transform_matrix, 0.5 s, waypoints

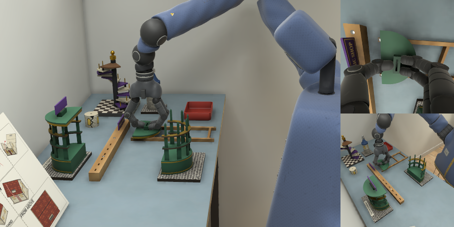R 703 -93 827, 0 0 -100, -91 -42 0, 12, tips 0 -19 158, 15 15 159, -15 15 160. Base. Camera -379 1403 1543, 52 -79 -34, -84 -54 -4
matrix: 0.421 -0.907 0.002 0.703 -0.907 -0.421 0.004 -0.093 -0.003 -0.004 -1.000 0.827; gripper: 0.012; thumb: 0.000 -0.019 0.158; index: 0.015 0.015 0.159; middle: -0.015 0.015 0.160
base: 0.000 0.000 0.000

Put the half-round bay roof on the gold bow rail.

matrix: 0.420 -0.907 0.004 0.680 -0.907 -0.420 0.004 -0.076 -0.002 -0.005 -1.000 0.891; gripper: 0.000; thumb: 0.000 -0.012 0.155; index: 0.015 0.010 0.158; middle: -0.015 0.009 0.157
